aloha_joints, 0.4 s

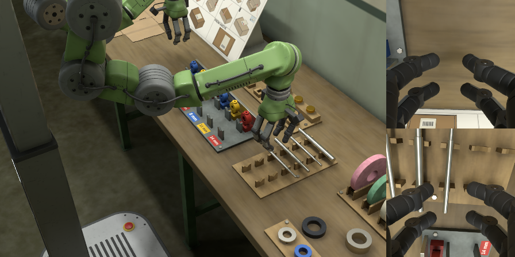R joints 22 -19 73 53 129 137 -81, 454 -351 91, -1 1 -100, -99 -11 1, 34, tips 18 -25 146, 18 25 146, -18 25 147, -18 -25 147. L joints 8 -10 49 77 112 158 14, 474 249 99, 0 -1 -100, -1 100 -1, 24, tips 18 20 147, 18 -20 147, -18 -20 147, -18 20 146. Torso joints 784. Base. Camera -182 -1154 1001, 34 68 -65, 88 -48 -4
[0.136, -0.173, 0.863, 1.342, 1.955, 2.750, 0.250, 0.19, 0.018, 0.020, 0.147, 0.018, -0.020, 0.147, -0.018, -0.020, 0.147, -0.018, 0.020, 0.146, 0.393, -0.331, 1.266, 0.927, 2.244, 2.388, -1.407, 0.27, 0.018, -0.025, 0.146, 0.018, 0.025, 0.146, -0.018, 0.025, 0.147, -0.018, -0.025, 0.147, 0.784, 0.000, 0.000, 0.000]

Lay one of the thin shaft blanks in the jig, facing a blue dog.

[0.136, -0.175, 0.865, 1.342, 1.954, 2.751, 0.249, 0.19, 0.018, 0.019, 0.147, 0.018, -0.020, 0.147, -0.018, -0.021, 0.147, -0.018, 0.020, 0.146, 0.446, -0.247, 1.136, 0.926, 2.310, 2.288, -1.284, 0.27, 0.018, -0.025, 0.146, 0.018, 0.025, 0.146, -0.018, 0.025, 0.147, -0.018, -0.025, 0.147, 0.784, 0.000, 0.000, 0.000]
